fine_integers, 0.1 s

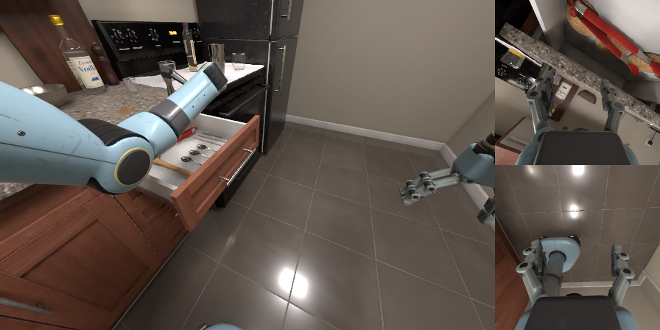R 514 -241 86, -1 0 -100, 0 -100 0, 104. L 584 533 153, 14 85 -51, -88 -13 -46, 78. Camera 149 37 384, 69 33 -64, 43 -90 0
51430,-24099,8593,31367,-1,-134,10400,58431,53253,15341,-17920,11907,4977,7752

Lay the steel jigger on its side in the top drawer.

51439,-24102,8595,31373,-1,-137,10400,59731,53978,17460,-16111,13175,6647,7752
